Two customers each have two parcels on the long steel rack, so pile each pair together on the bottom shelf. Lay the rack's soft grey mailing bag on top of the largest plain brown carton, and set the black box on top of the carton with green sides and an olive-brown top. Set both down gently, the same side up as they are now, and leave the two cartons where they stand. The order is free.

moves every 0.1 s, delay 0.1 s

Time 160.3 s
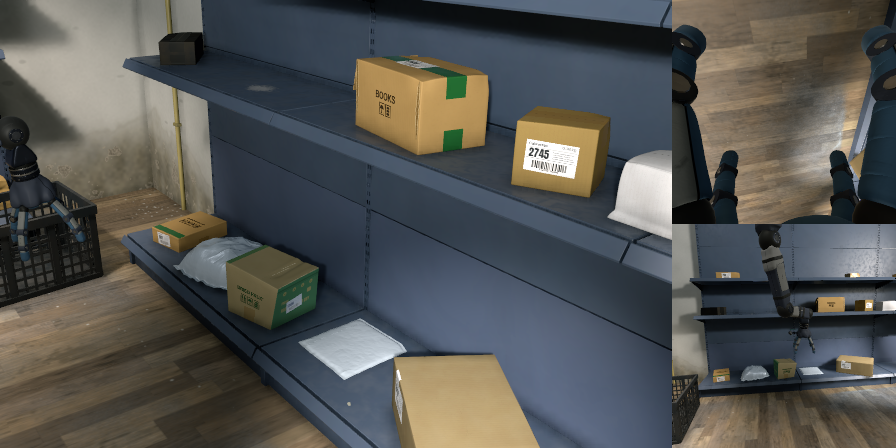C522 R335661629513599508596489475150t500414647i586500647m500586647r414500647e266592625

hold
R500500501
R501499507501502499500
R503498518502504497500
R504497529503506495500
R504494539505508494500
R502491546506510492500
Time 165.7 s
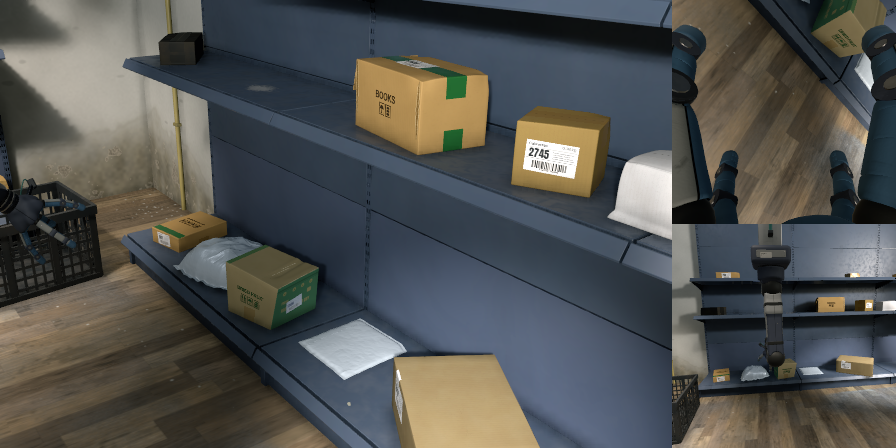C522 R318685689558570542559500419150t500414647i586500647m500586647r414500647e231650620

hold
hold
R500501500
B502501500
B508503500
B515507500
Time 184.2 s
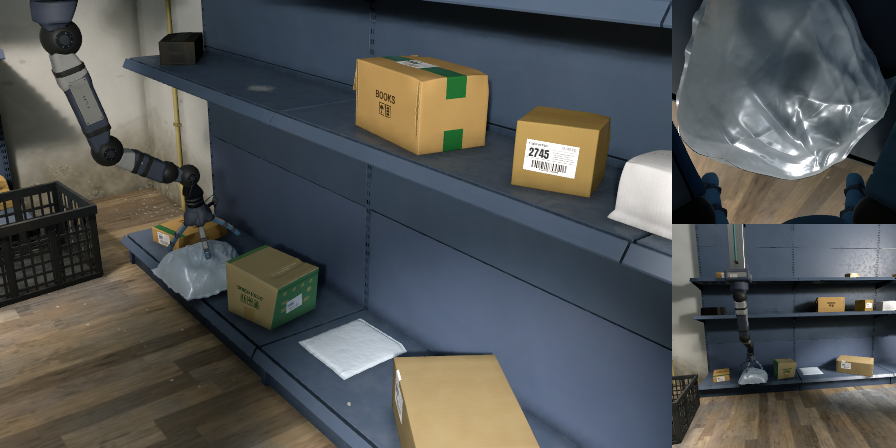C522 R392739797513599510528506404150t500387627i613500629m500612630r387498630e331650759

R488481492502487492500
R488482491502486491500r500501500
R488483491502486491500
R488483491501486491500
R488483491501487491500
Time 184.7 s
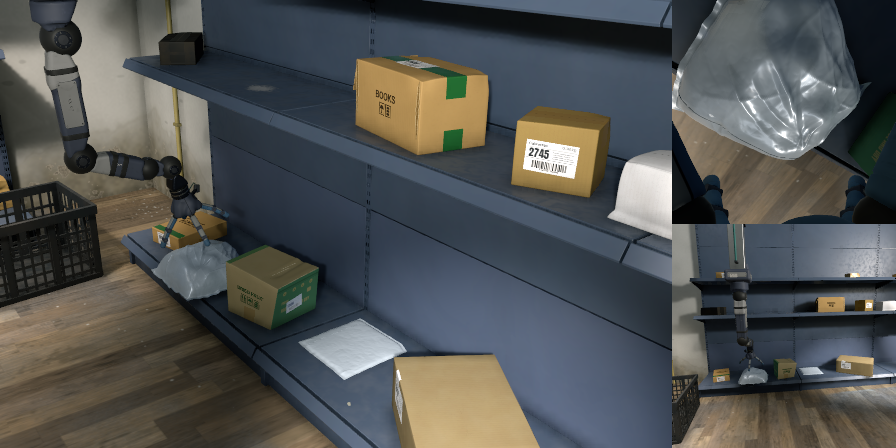C522 R386728793524595519551504414150t500387627i613500629m500615628r386500629e314652750

R489485492502488492500
R493491495501493496500
hold
hold
hold
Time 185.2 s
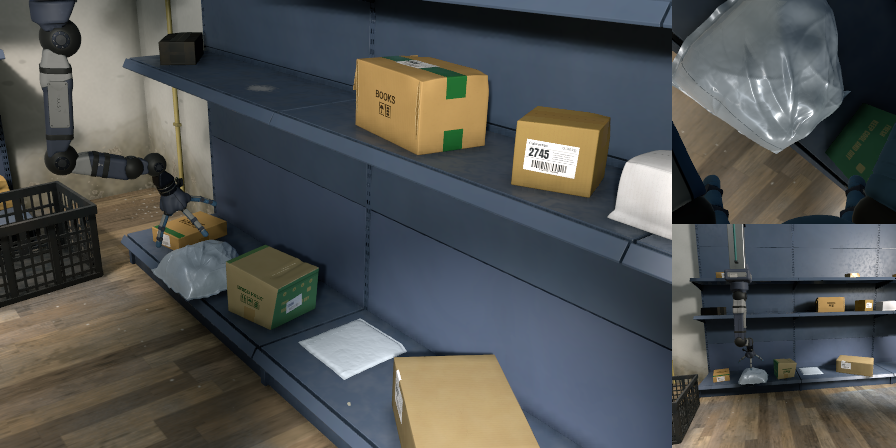C522 R382722790531592525564499423150t500387627i613500629m500615628r386500629e304652746

R499500499500500500500t500501500
Rt500505504m500495504
Rt500513511m500486511
Rt500521516i501500500m500477515
Rt500522515m500476514
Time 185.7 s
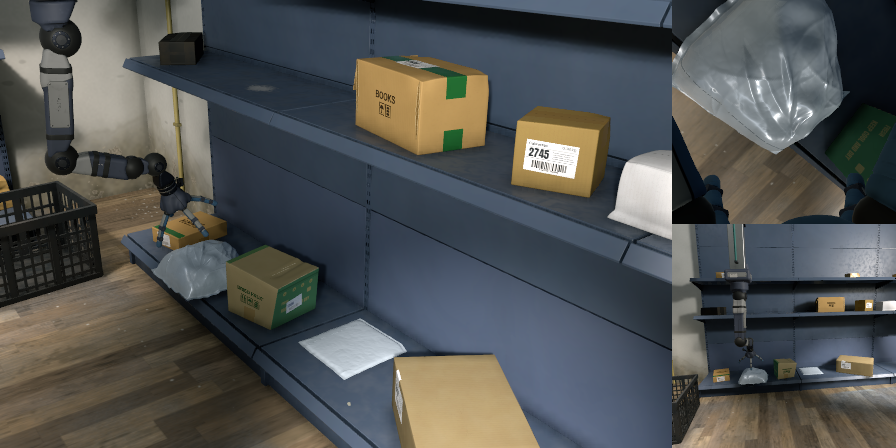C522 R382722790531592525564499423150t500392632i613500629m500610632r386500629e304652746

hold
hold
hold
hold
R499503499498493497500
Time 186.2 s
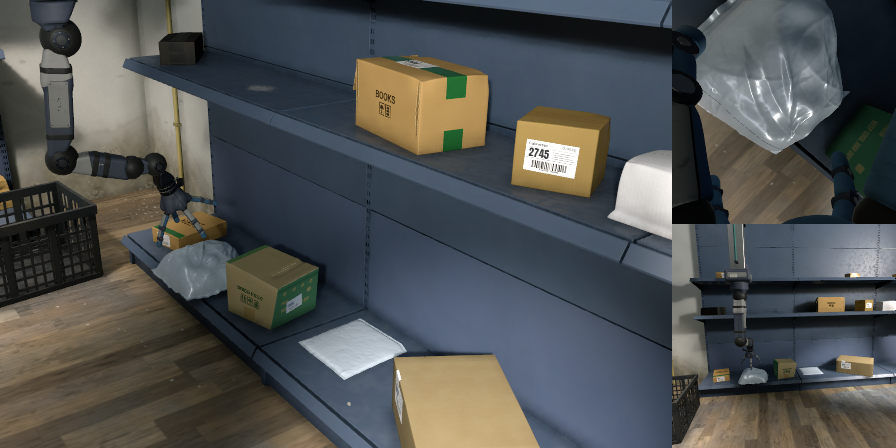C522 R382722790531592525564499423150t500414647i614500629m500587646r386500629e304652746

R497505497495486494500
R496505496494484494500
R496504497494484494500
R497505497494485494500
R497505497494485493500
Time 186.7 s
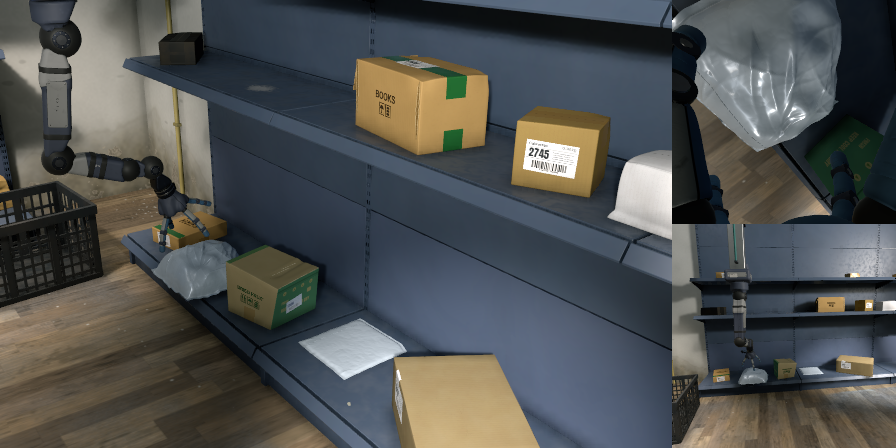C522 R381724789533591525579487441150t500414647i614500629m500586646r386500629e302651745

R496505497494484493500
R496505497494484494500
R497505497494485494500
R497504497495485494500
R496504497495484494500
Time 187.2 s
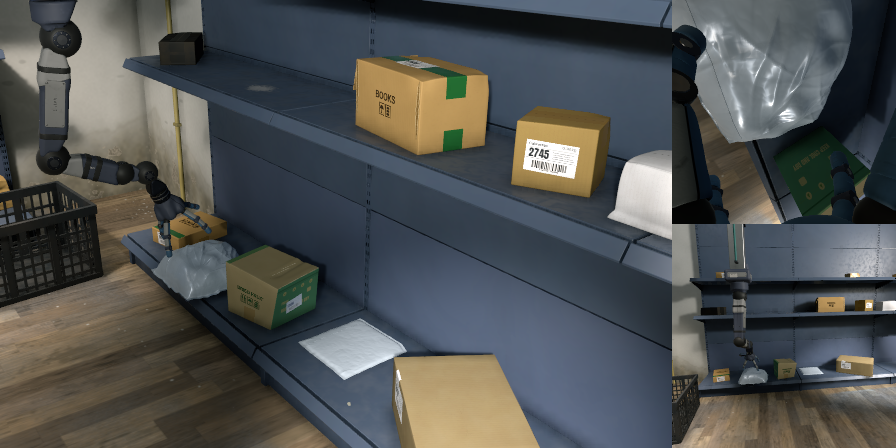C522 R379727787537590525591471469150t500414647i614500629m500586646r386500629e299651743

R496505496494484494500
R497505496494485494500
R497505497494485493500
R496505497494485493500
R496504497494485494500
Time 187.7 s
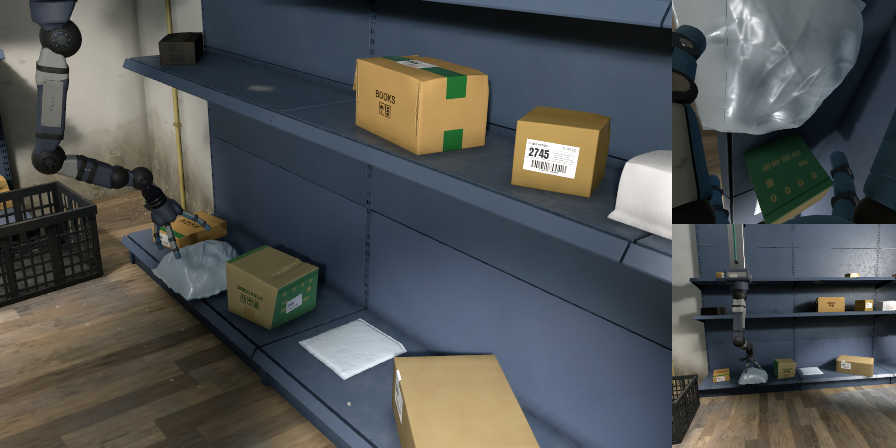C522 R377729785540588527591459501150t500414647i614500629m500586646r386500629e296650742

R497504497494484494500
R497505497495484494500
R496505497495485494500
R496505496494485494500
R497506496494484494500
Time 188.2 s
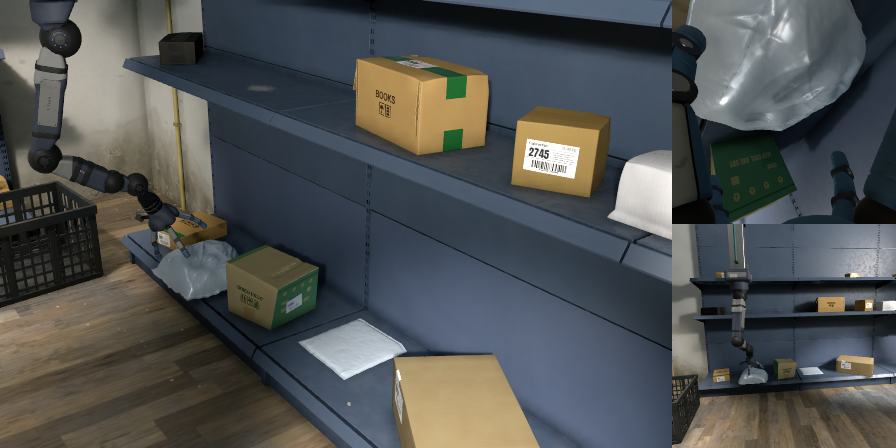C522 R376732784542586530581450532150t500414647i614500629m500586646r386500629e293649743

R498509497495485494500
R499518498497491496500
R499527499
R500531500
R500532500
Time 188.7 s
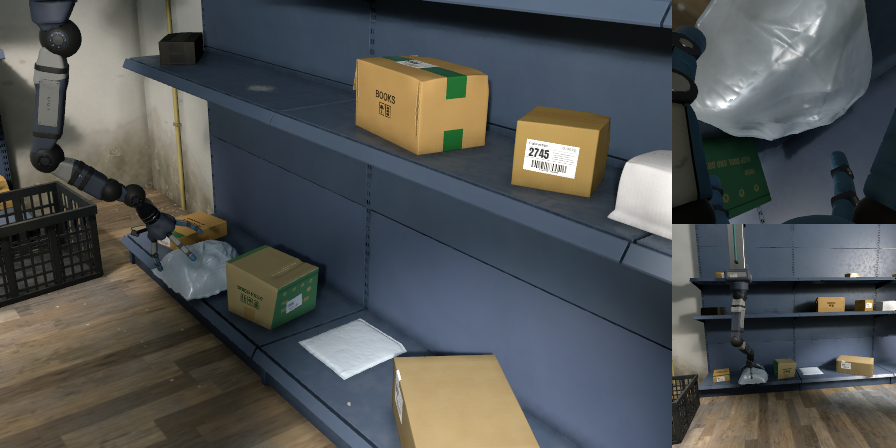C522 R374740782542585532568447551150t500414647i614500629m500586646r386500629e295650746

R500528500
R500523500499500500500
R499520500
R499517499m500497502
R499511499m500493504
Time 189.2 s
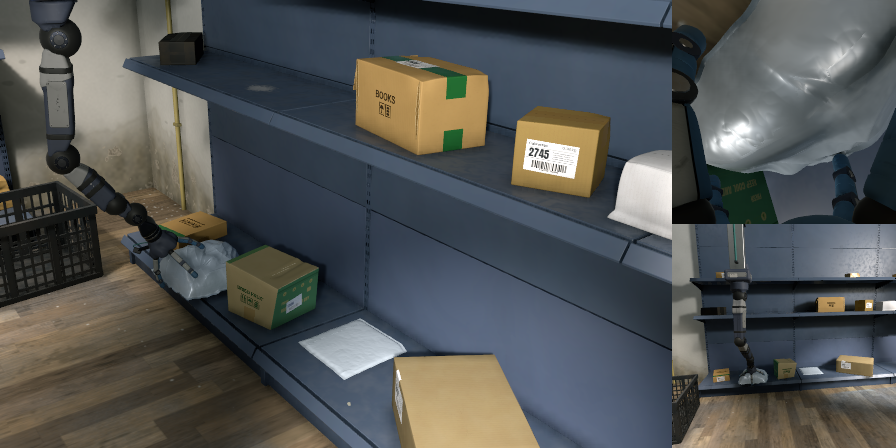C522 R374754783543584532567446551150t500414647i614500629m500592644r386500629e305652747

R500506500499500502500m500488506
R500504500m500484507
Rm500481508r501499501
Rt500502500m500482507
Rt500505500m500488505r501500501
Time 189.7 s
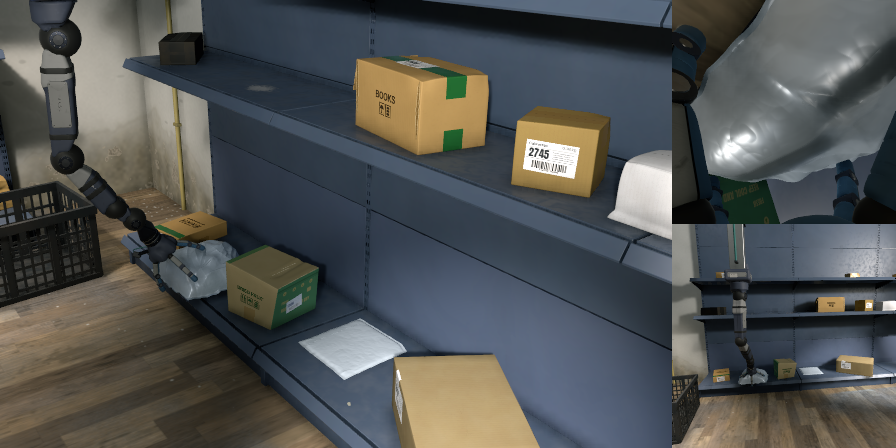C522 R374756782544583533566444550150t500415647i615500628m500595642r385500628e307652748

Ri499500501m500490504
Rt500504500
Rt500503500m500489505
hold
Rt500502500
hold
hold
Rt500501500
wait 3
Rt500510503i496499503m500469511r502500502
Rt500526503i494499505m500447512r504500503
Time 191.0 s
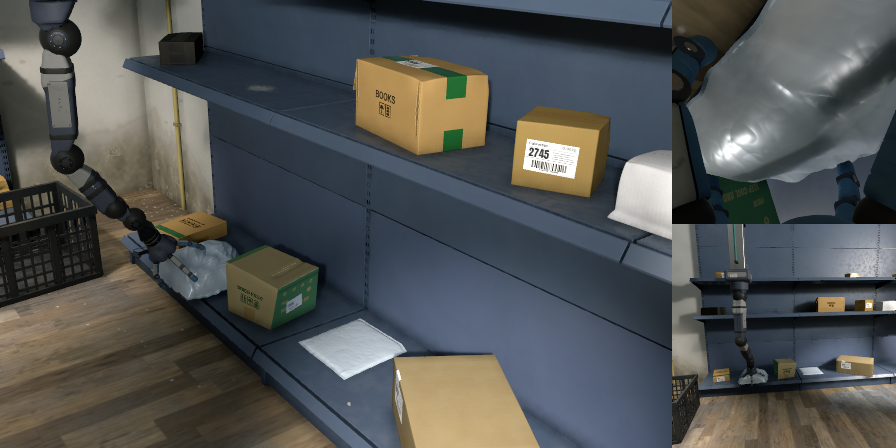C522 R374756782544583533566445550150t500423647i616501628m500597641r385500628e307652748

Rt500538501i494500505m500428507r506500505
Rt500532499i494500505m500433503r506500505
R501504501t500526497i494500505m500438498r506500505
R504505503i494500505m500442496r506500505
R505505504t500522496i494500505m500442494r506500505
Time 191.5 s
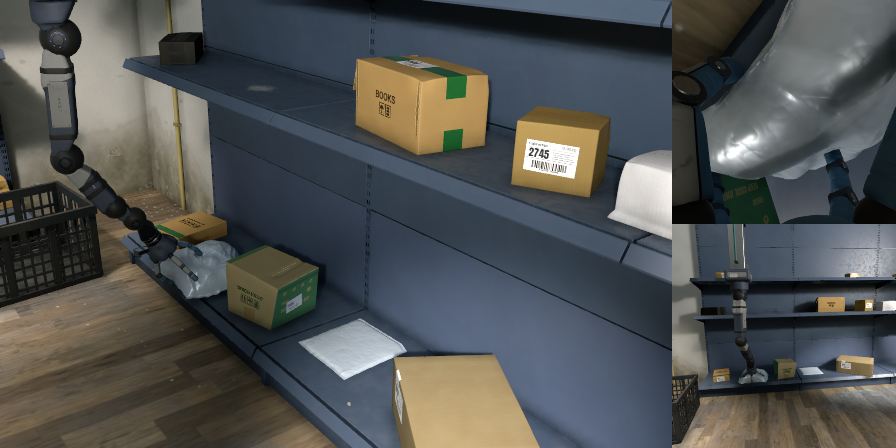C522 R375756783545583534566444550113t500445650i612500631m500574650r388500631e307652748

R506505505t500522495m500443492
R505505505t500524494m500442490r506500505
R505504505t500525493m503445487r506500505
R504504505t500526492m503446485r506500505
R505505505t500530490m503443481
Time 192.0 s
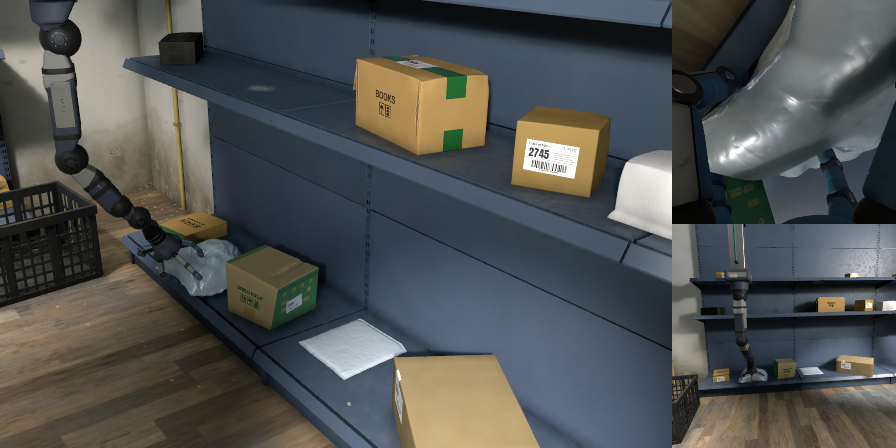C522 R378756785545583533566444550095t500451647i613500631m497562649r390500633e310652749

R506505505t500531489m504443480r506500505
R505504505t500531489m504443479
R503504503t500531488m504444478
R501505501t500531488m503445478r508499506
Rr509499506
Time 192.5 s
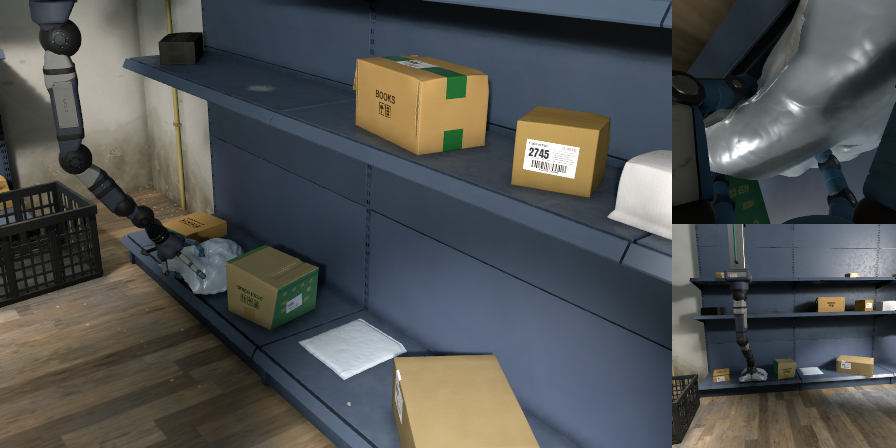C522 R380756786545583533566444550076t500460644i613500631m497553646r391501634e313652749

Rt500528489
Rt500528489m503446478r507499505
hold
hold
Rm503446478
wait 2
Rt500526489
R500502501e506497502
R500496501e506492502
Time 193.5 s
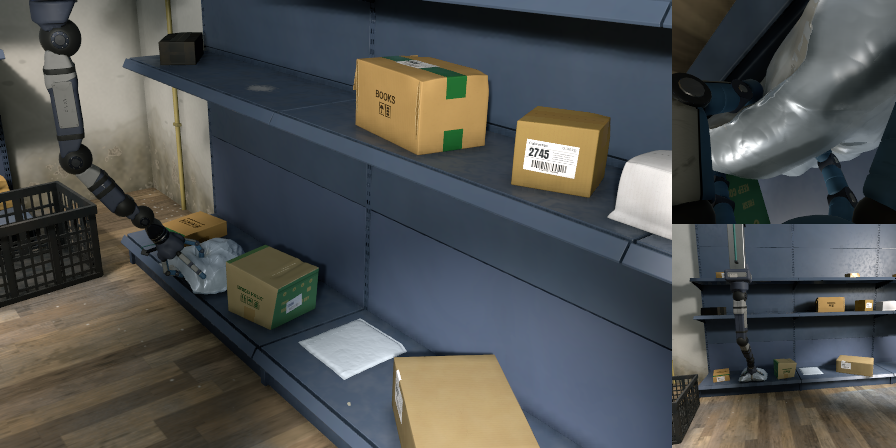C522 R380756786545583533566444550070t500465643i613501631m498551646r392501635e313652749

R499490501m502446477e507484502
R499483501t500526489e505480501
R499477500r507499505e499479500
R499475499t500527488i494499505m502448476e497479499
R500476499t500528488e498479499
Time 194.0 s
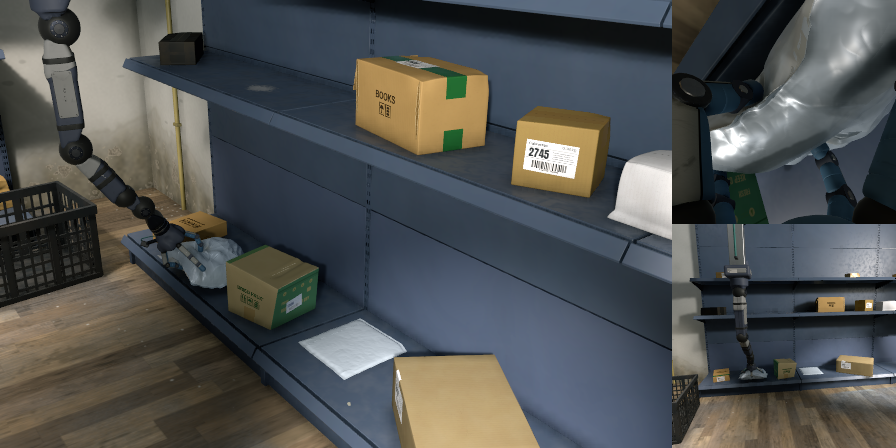C522 R380748787543584533567446551064t500466643i612501631m498546646r394501636e313644749

R501477501m502450475r505499504e499479500
R501478501t500527488m502450474e500479500
R500478500t500526488e499479500
R501479500m501450473e500479500
R501478501e499480500
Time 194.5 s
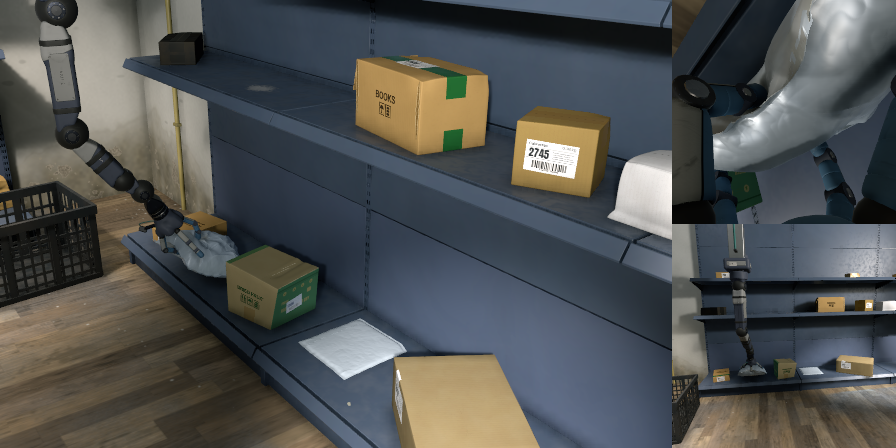C522 R380736786542585532568448551057t500470642i613500631m499543647r395501637e313632749

R501478501t500525489m500450473e498480499
R500479500501500499500e499480500
R499484499t500526488m500457475e503480501
R499489499t500526487i494499505e507482502
R500495500t500526487m500459475
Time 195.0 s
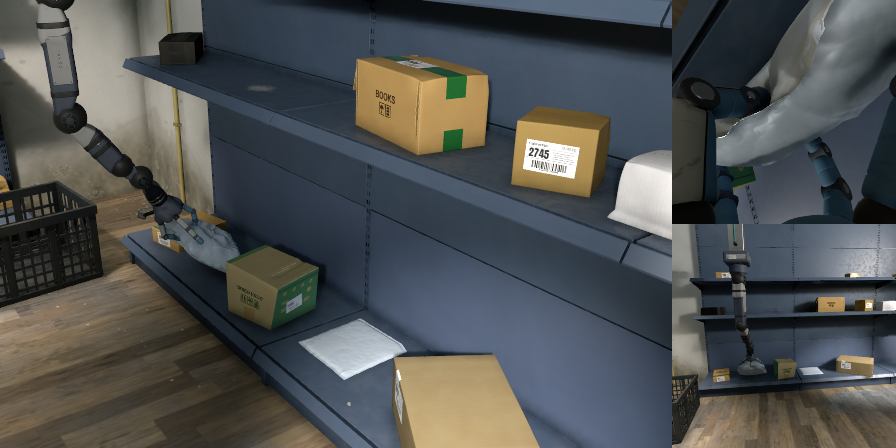C522 R380725787542585532568447551040t500474643i612501632m500531645r397501638e313621749

Rt500526487
Ri492499506m500458474
Rt500526486i492499506m500457472
hold
Rm500457471
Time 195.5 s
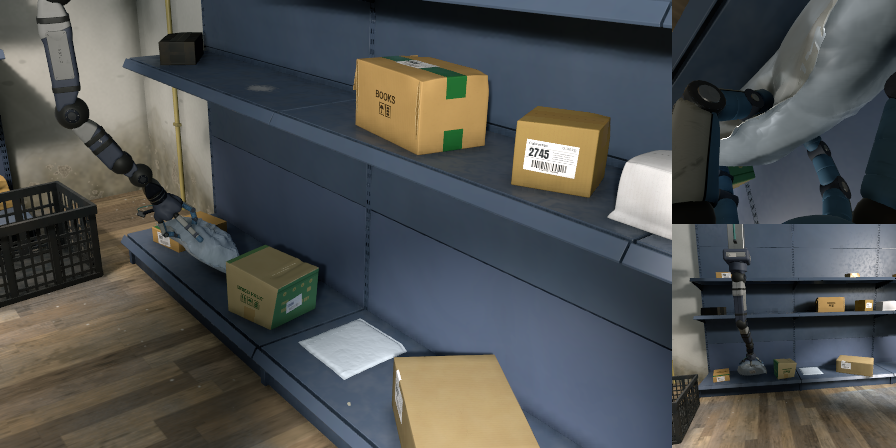C522 R380724787542585532568447551036t500477643i610501634m500530646r397501638e314619750

R500492501500500499500
R500476504502501497500t500526485
R499463507503501495500t500526486
R498458509504500494500m500457471
R500457509504500494500
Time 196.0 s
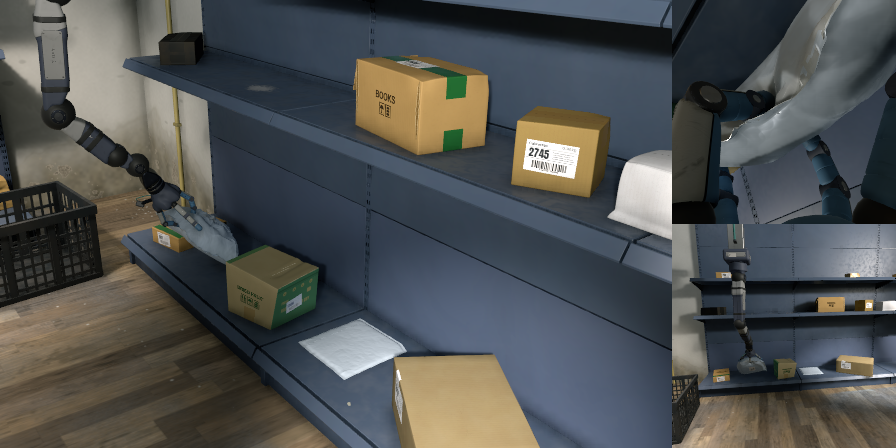C522 R379712789546582534566443549035t500479642i609501634m500530646r397501638e306618747

R501456509504501494500
R500456508505501493500t500526485
R499454507505500493500
R499452506505500493500
R499450504505500493500
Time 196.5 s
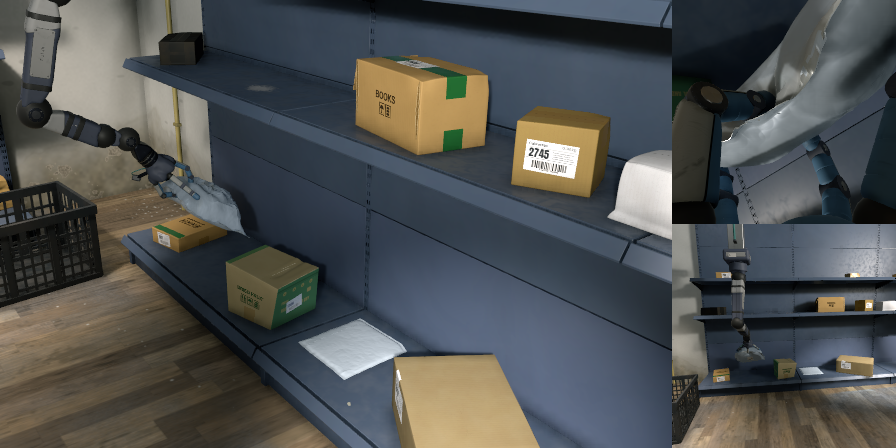C522 R379688793554575539560434544035t500479643i609501634m500530646r396501638e293616739

R499448503505500493500m500456470
R499448503504500494500
R498448504504500494500
R499448504505500493500
R498449503505500493500
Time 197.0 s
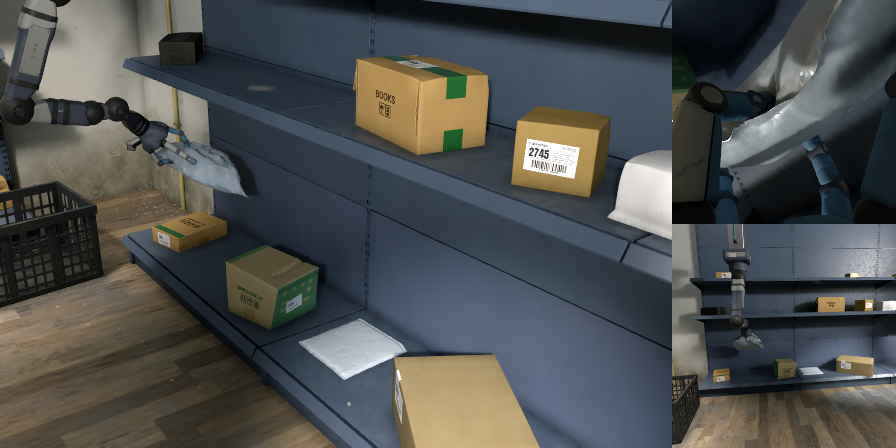C522 R378660795560567543554426540034t500479643i609501634m500529646r396501638e284612732

R498449503505500493500
R499456503504500494500
R500476502
hold
hold
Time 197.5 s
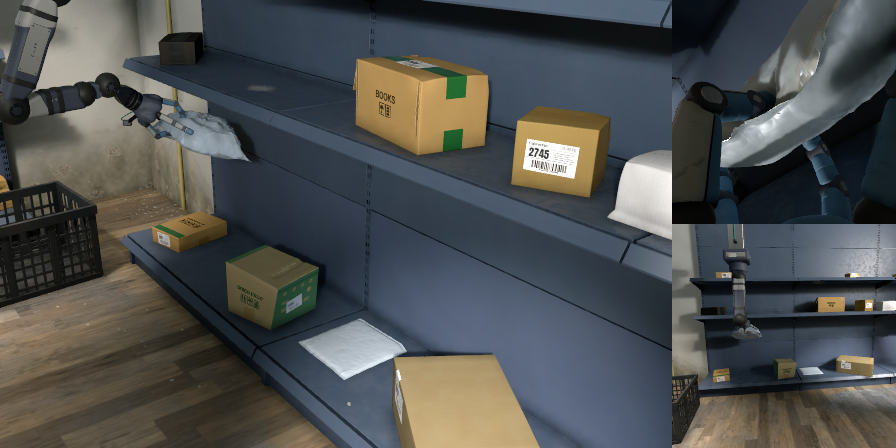C522 R377640796565560547548420535034t500479643i609501634m500529646r396501638e284610726

R500499500
hold
hold
hold
B500499500
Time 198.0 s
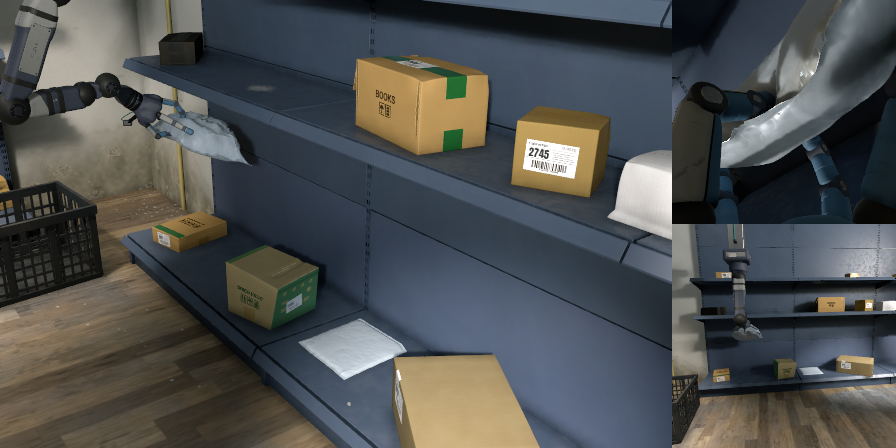C522 R377640796565560547548420535034t500479643i609501634m500529647r396501638e284610725

B500496500
R500499499501500499500 B500491500
R501499499 B500487500
B500483500
B500479500
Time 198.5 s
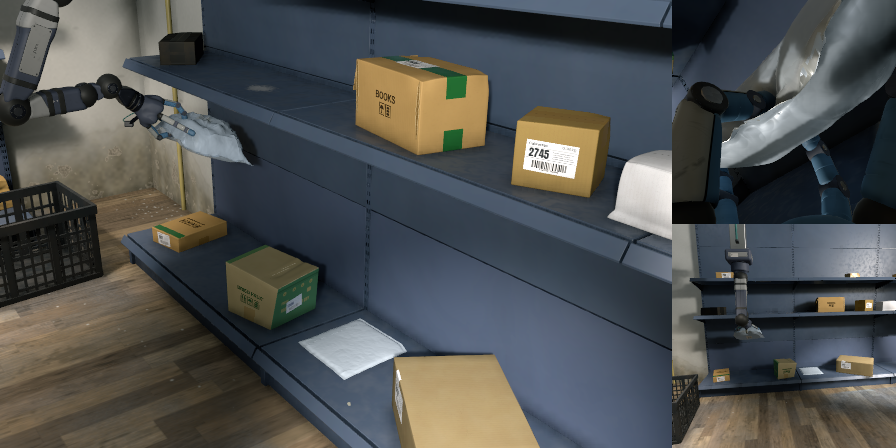C522 R380640792565559547548420535034t500479643i609501634m499529647r396501638e286610723

B500475499
B500471499
B500467500
B501463500
B501459499
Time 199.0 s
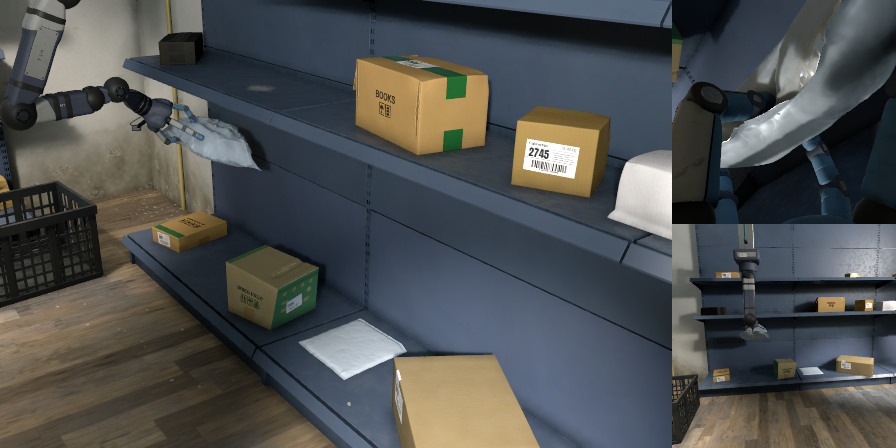C522 R389640780565560547548420535034t500479643i609501634m500529647r396501638e294610711

R501499500501500498500 B500456499
B500453500
R499499499501500499500 B500449500
B501446499
B501444499
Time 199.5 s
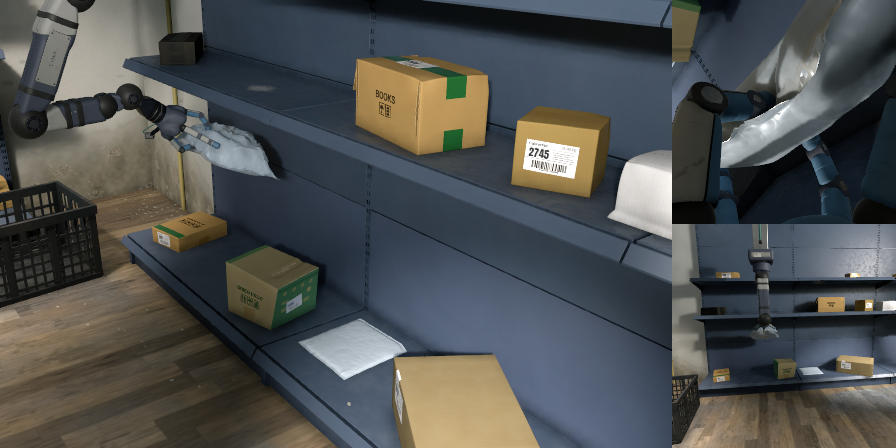C522 R404640758566559547548419535034t500479643i609501634m500529647r396501638e309610690

B500441499
B500438500
B501436500
B501434499
B500432499
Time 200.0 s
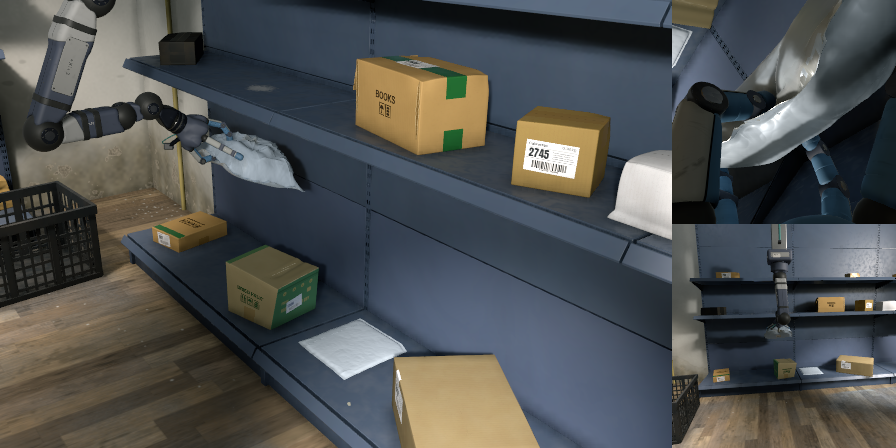C522 R424640730566559547548419534034t500479643i609501634m500529647r396501638e328610663

B500431499
B500429499
B501428499
B501427499
B501426499
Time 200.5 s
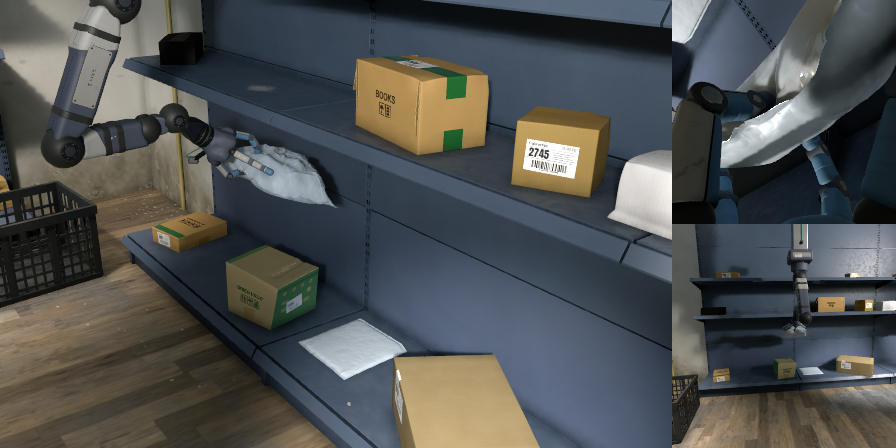C522 R447640698566559547548419534034t500479643i609501634m500529647r396501638e350610632

B500426499
B500426499
B501425499
B501425500
B501426500
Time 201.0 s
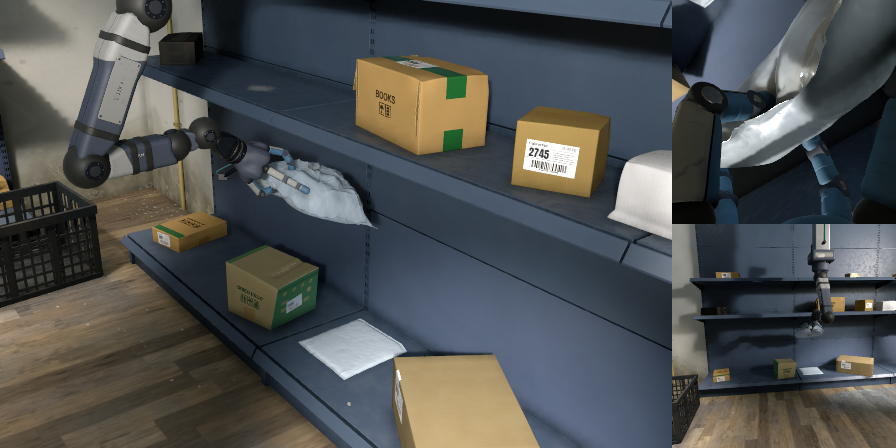C522 R471640664566559546548419534034t500479643i609501634m500529647r396501638e374610598

B500427499
B500428499
B500429499
B501431499
B501432499
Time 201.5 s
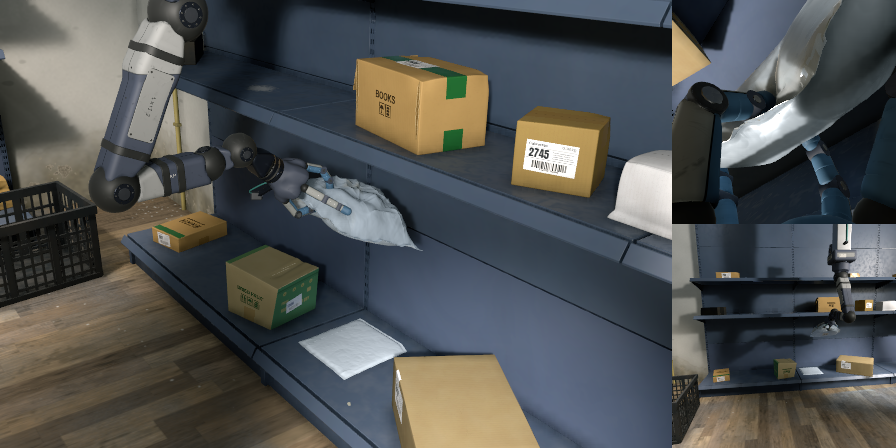C522 R494640631566559546548419534034t500479643i609501634m500529647r396501638e397610565

R500499501 B501434499
B500436499
B500439499
B500441500
B501444500
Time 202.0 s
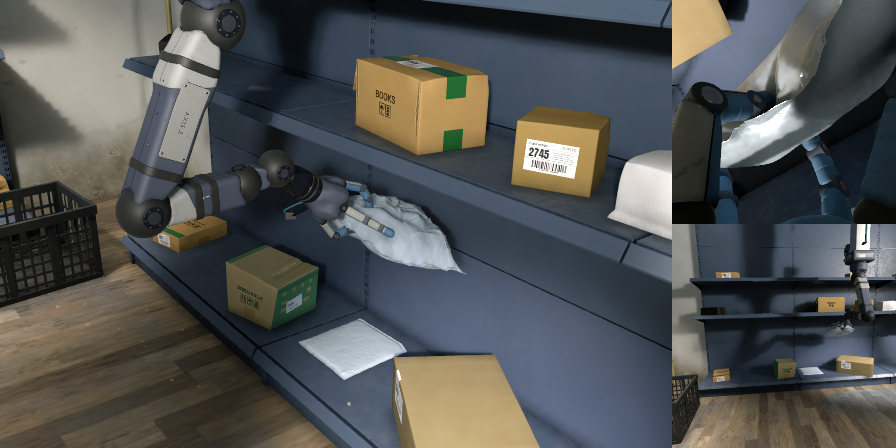C522 R515640602566559546548419534034t500479643i609500634m499529647r396501638e418610536

B501447499
B500450499
B500452500
B500456500
B501460499
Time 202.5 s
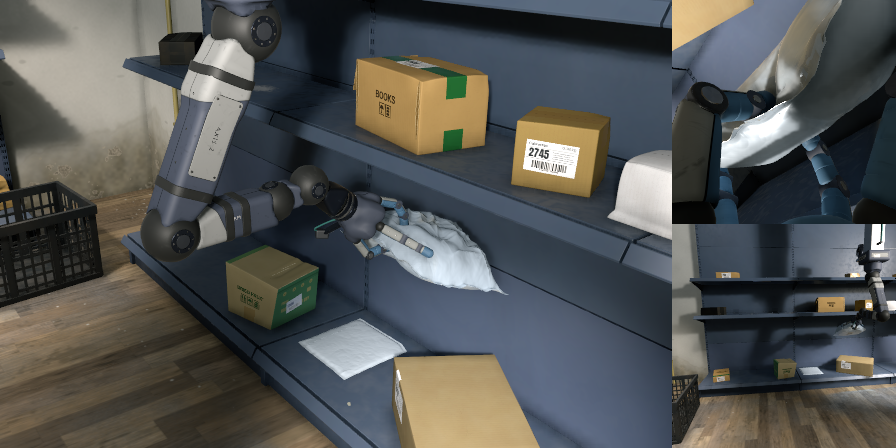C522 R531640579567559546548419534034t500479643i609500634m500529647r396501638e434610512

B501464499
B500467500
B500471500
B500475500
B500479500
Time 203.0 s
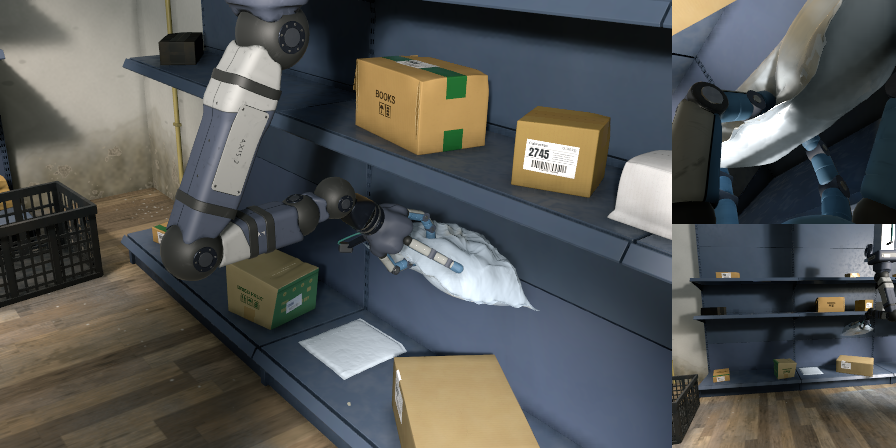C522 R541640563567559546548419534034t500479643i609500634m499529647r396501638e445610496

B500483500
B500487499
B500492499
B500496500
hold
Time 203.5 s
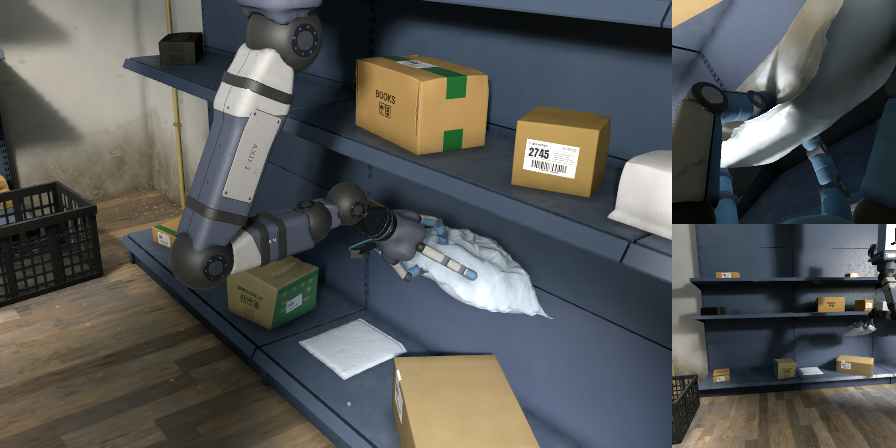C522 R546640557567559546548419534034t500479643i609500634m500529647r396501638e450610489

hold
hold
hold
hold
R515510512
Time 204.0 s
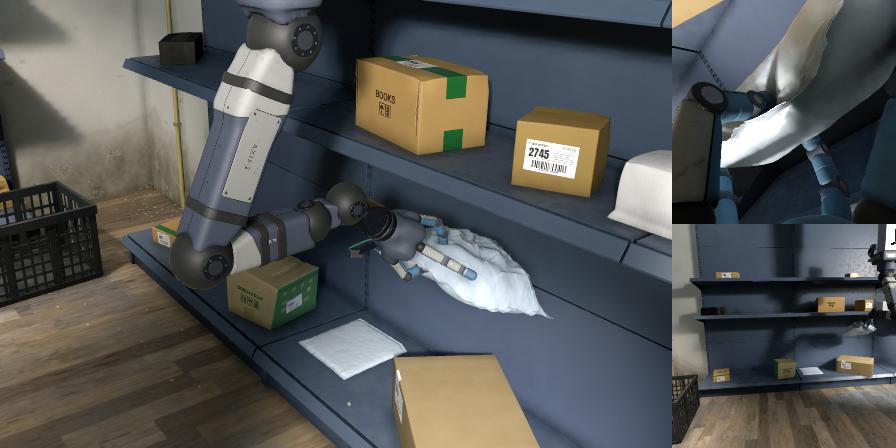C522 R546640557567559546548419534034t500479643i609500634m500529647r396501638e450610489

R529520524501499499500
R537523530
R535523528501499499500
R533524526
R534524526
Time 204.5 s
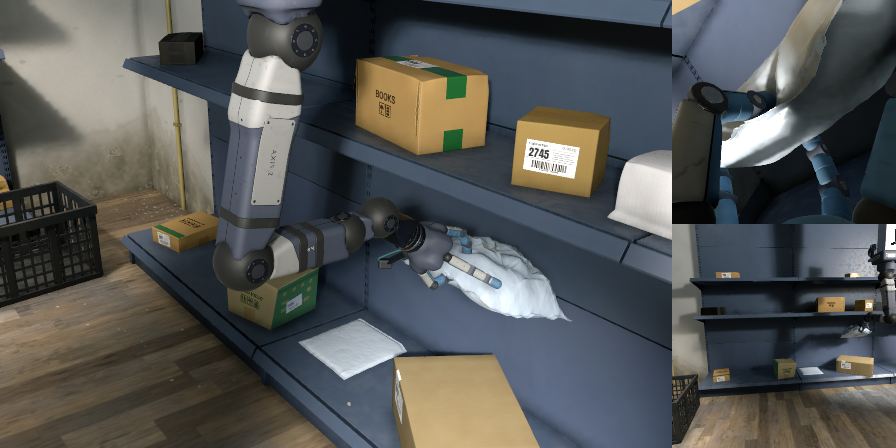C522 R561652570566559547548419534034t500479643i609500634m500529647r396501638e464616500

R532526526501499499500
R528529522
R518531514500499500500
R507529505
R493521494500500500500
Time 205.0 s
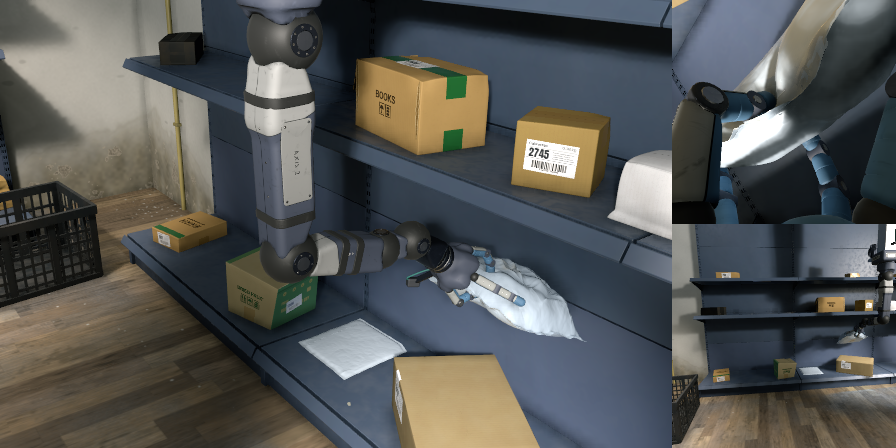C522 R575668581565559548548419535034t500479643i609500634m500530647r396501638e481619512

R480515486499500501500
R474513482499500502500
R474513482499501502500
R476513483498501502500
R477514484498500503500
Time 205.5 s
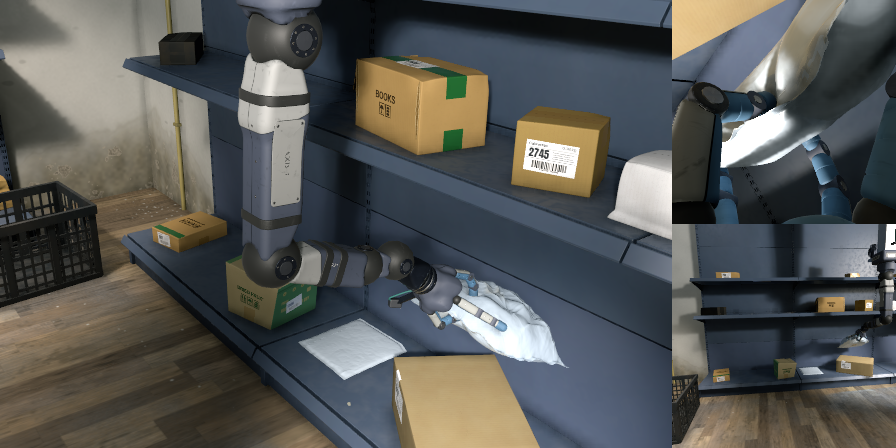C522 R564677573563564545552423537034t500480643i610500634m500530647r396501638e474618508

R479516484498500503500
R479517484498500503500
R480518486498500503500
R482520487498500502500
R484521488498500502500
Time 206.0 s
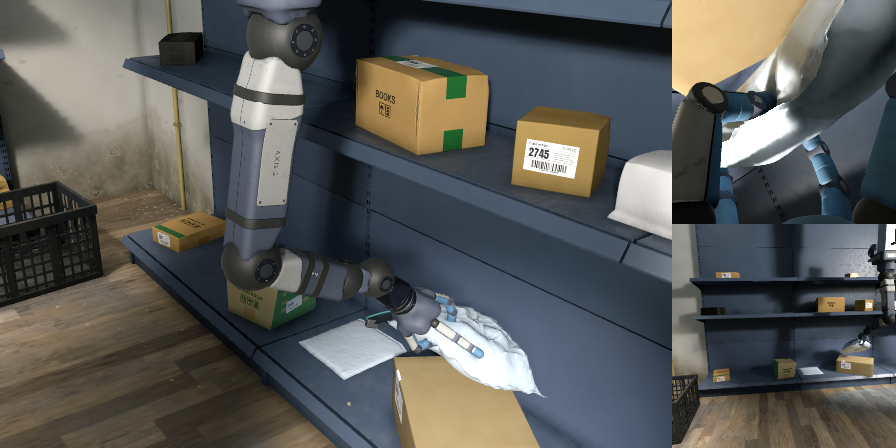C522 R552687565558570542557429541034t500480643i610500634m500530647r396501638e467617502

R484521489499500502500
R486521490499500502500
R488522491498500502500
R491522493498500503500
R492522495498500503500
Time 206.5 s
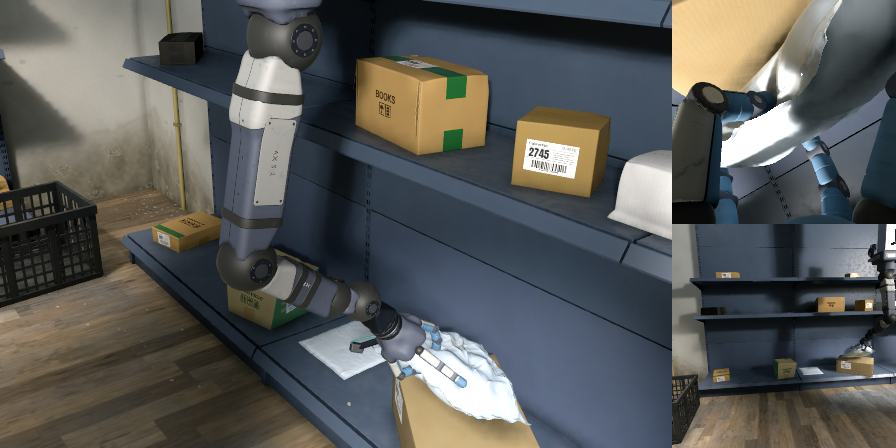C522 R545700559554574539560433544034t500479643i610501634m500530647r396501638e465617501

R493523495498500503500t500526485
R493523495498500503500
R495522496498500502500m501456470
R497521498498500502500t500527484
R498520498498500503500m500458472
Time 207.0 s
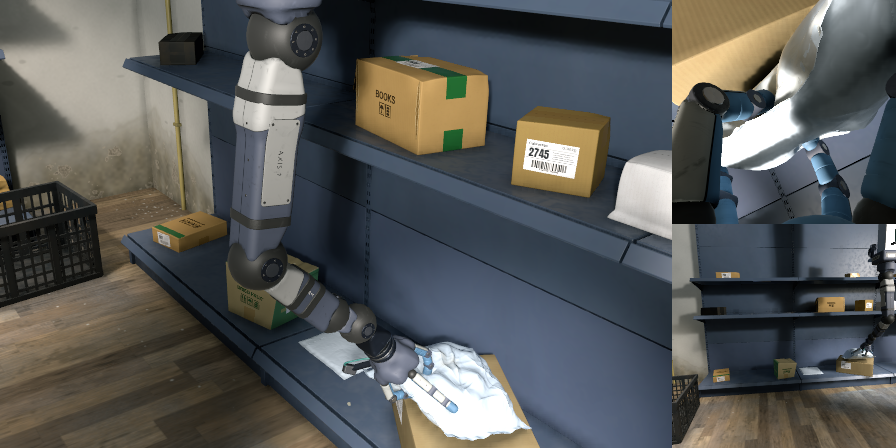C522 R541712557551577537563437545033t500478644i610501634m500527645r396501638e469618504

R498519498497500503500t500528483
R498518499497500503500
R499517499498500503500
R500517500498500503500t500529482m500461474
R500517500i494500505
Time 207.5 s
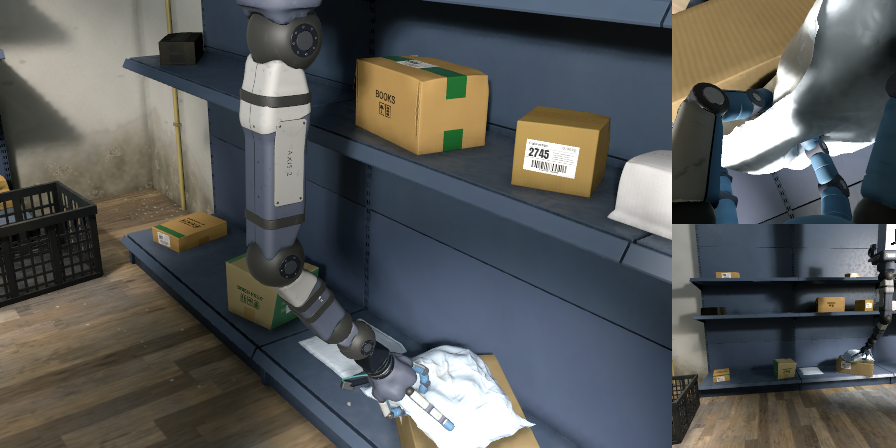C522 R540721556550579536564439547031t500477645i610500633m501524643r395501637e476619509

R500516500498500504500m500462475
R500515500i493500505m500462476
R501512500
R500509501i493500506m503464478
Ri494499505m503473484
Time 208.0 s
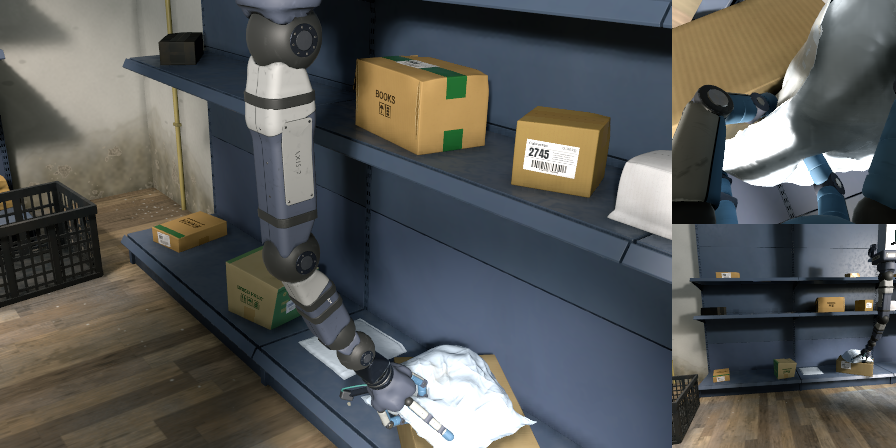C522 R540727555549580535564439547015t500482643i613500630m497513637r393502636e482619513

Rt500525484i494499505
Ri491499507m503473484
R501505501i490500508m503472483
Rt500527482i490500508m503471482
Ri490500508
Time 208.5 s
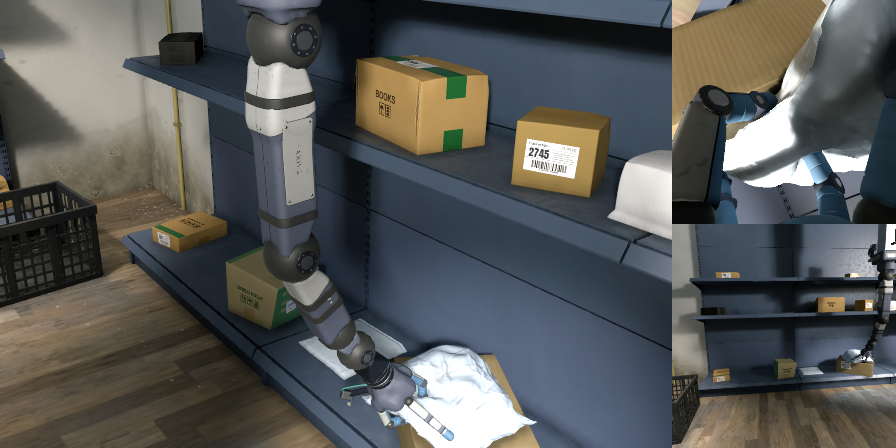C522 R540726556549580535564440547017t500482644i612500632m497515639r393502635e482619513

Ri490500508
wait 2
Ri491499507m503470481
hold
R501505500498500504500t500523485i492499506m503474485r504498503
R500505500t500500497i497499503m503497500r500498500
Rt500470503i502499498m503531508r496498497
R500504500t500463502m503543506r493498494
R499504499t500466498i502499498m504539501
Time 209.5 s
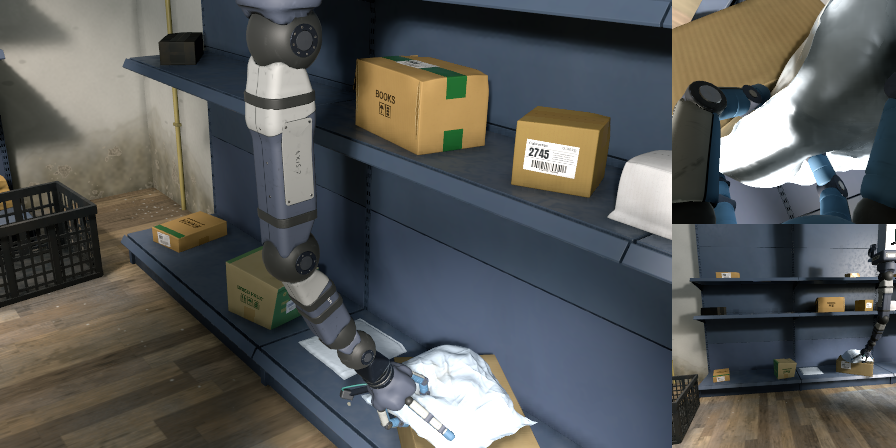C522 R540726556549580535565440547047t500466647i613501630m497529644r389502632e482619513

Rt500478498m504528498r497498497
R501502502t500493499m504516497r500500499
R500500501t500502500i502499498
R499500500i502499497m503502500
R499500500i502500497m502498501r499500500
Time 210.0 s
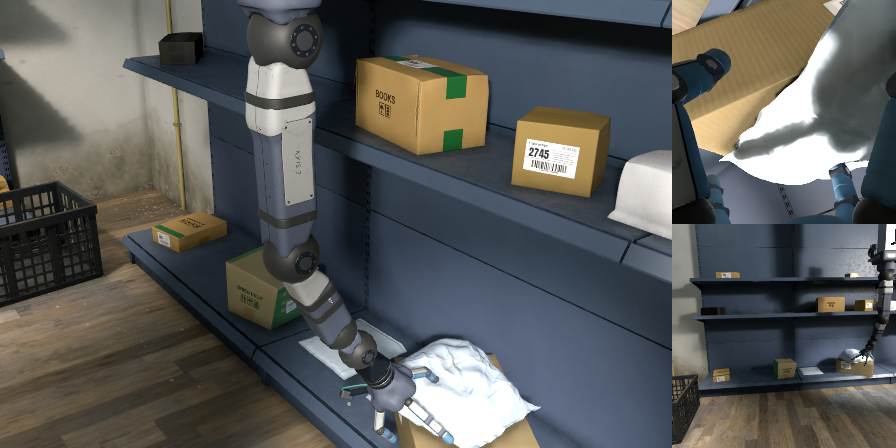C522 R539727555547581535566442547123t500435646i614500630m500574644r386500629e481619513

R498499499i503500496m502495501r500500501
R495499497i503500496m502493501r500500501
R492500495i504500495m502492502
R489500493i504500494m502491502
R486500490i503500496m501491502
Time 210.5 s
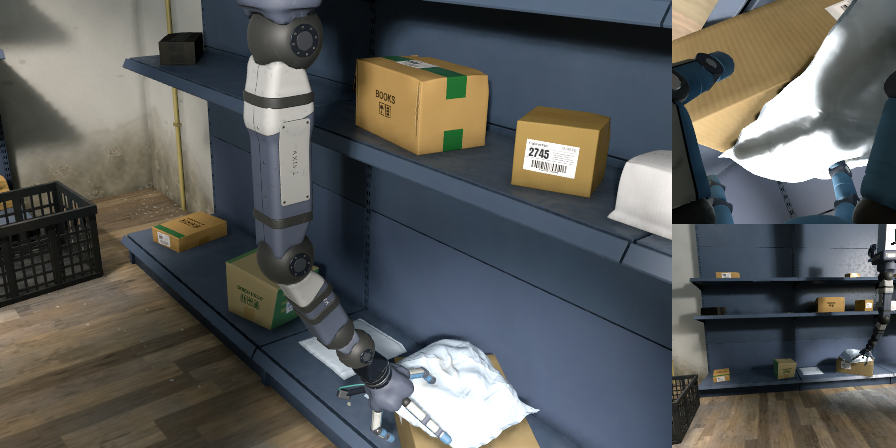C522 R537726554546582534566442548117t500437646i613500630m501570645r386500630e479619511

R485499489i502500498m500490501
R485496489m499490501
R487488490500500499500i502500498
R489476492501500498500m498493501
R492463494503500497500
